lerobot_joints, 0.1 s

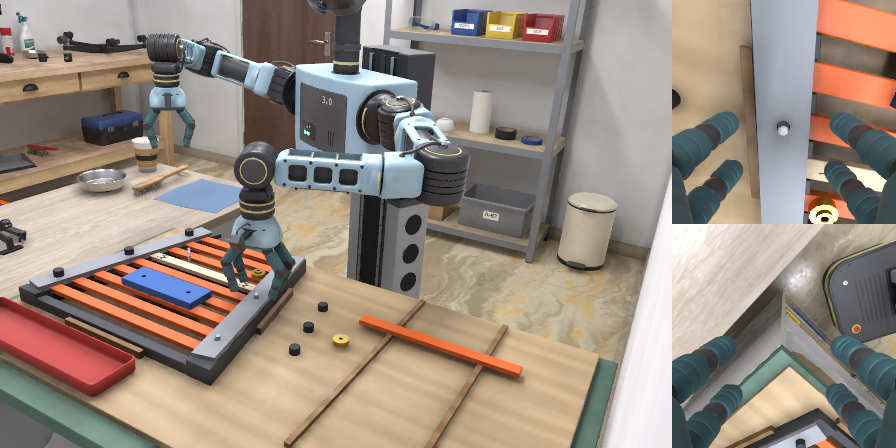R joints 112 64 -93 118 -74 100 75, 400 -240 198, 0 0 -100, -94 34 0, 60, tips 19 -38 131, 19 38 131, -19 37 131, -19 -38 131. L joints 79 69 -79 106 -94 92 -15, 456 320 74, 0 0 -100, 61 -79 0, 57, tips 19 37 131, 19 -37 131, -19 -37 131, -19 37 131. Torso joints 658. Base. Camera 903 1178 587, -54 -75 -38, -82 57 4
{"right_j1.pos": 111.6, "right_j2.pos": 64.2, "right_j3.pos": -92.9, "right_j4.pos": 118.4, "right_j5.pos": -73.8, "right_j6.pos": 99.8, "right_j7.pos": 75.2, "right_grip.pos": 54, "right_thumb_x.pos": 18.8, "right_thumb_y.pos": -38.2, "right_thumb_z.pos": 131.5, "right_index_x.pos": 18.6, "right_index_y.pos": 37.8, "right_index_z.pos": 130.9, "right_middle_x.pos": -18.6, "right_middle_y.pos": 37.4, "right_middle_z.pos": 131.4, "right_ring_x.pos": -18.6, "right_ring_y.pos": -37.7, "right_ring_z.pos": 131.3, "left_j1.pos": 79.0, "left_j2.pos": 68.7, "left_j3.pos": -79.0, "left_j4.pos": 106.4, "left_j5.pos": -93.7, "left_j6.pos": 91.6, "left_j7.pos": -15.4, "left_grip.pos": 51, "left_thumb_x.pos": 18.8, "left_thumb_y.pos": 36.8, "left_thumb_z.pos": 131.3, "left_index_x.pos": 18.6, "left_index_y.pos": -36.6, "left_index_z.pos": 130.9, "left_middle_x.pos": -18.6, "left_middle_y.pos": -36.7, "left_middle_z.pos": 130.9, "left_ring_x.pos": -18.6, "left_ring_y.pos": 36.6, "left_ring_z.pos": 130.9, "t1.pos": 658.3, "forward.pos": 0.0, "left.pos": 0.0, "turn_left.pos": 0.0}

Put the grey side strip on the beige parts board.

{"right_j1.pos": 111.6, "right_j2.pos": 64.2, "right_j3.pos": -92.9, "right_j4.pos": 118.4, "right_j5.pos": -73.8, "right_j6.pos": 99.8, "right_j7.pos": 75.2, "right_grip.pos": 54, "right_thumb_x.pos": 18.8, "right_thumb_y.pos": -38.4, "right_thumb_z.pos": 131.5, "right_index_x.pos": 18.6, "right_index_y.pos": 37.6, "right_index_z.pos": 131.6, "right_middle_x.pos": -18.6, "right_middle_y.pos": 37.8, "right_middle_z.pos": 131.4, "right_ring_x.pos": -18.6, "right_ring_y.pos": -38.0, "right_ring_z.pos": 131.3, "left_j1.pos": 78.3, "left_j2.pos": 68.7, "left_j3.pos": -79.4, "left_j4.pos": 106.3, "left_j5.pos": -94.2, "left_j6.pos": 90.6, "left_j7.pos": -15.5, "left_grip.pos": 41, "left_thumb_x.pos": 18.8, "left_thumb_y.pos": 29.6, "left_thumb_z.pos": 130.4, "left_index_x.pos": 18.6, "left_index_y.pos": -26.5, "left_index_z.pos": 129.9, "left_middle_x.pos": -18.6, "left_middle_y.pos": -26.7, "left_middle_z.pos": 129.9, "left_ring_x.pos": -18.6, "left_ring_y.pos": 26.5, "left_ring_z.pos": 129.9, "t1.pos": 658.3, "forward.pos": 0.2, "left.pos": -0.1, "turn_left.pos": 0.0}
